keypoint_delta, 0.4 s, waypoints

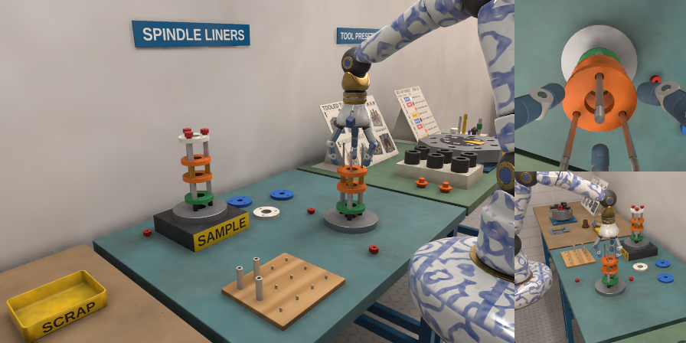R 247 279 1002, -1 100 0, -66 0 75, 73, tips 0 -44 147, 39 22 147, -39 22 147. Base. Camera 1289, -1 29 96, 100 4 0

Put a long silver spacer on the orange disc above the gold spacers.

R480436477474499524527499476t500520500i483490500m517491500 B500500500
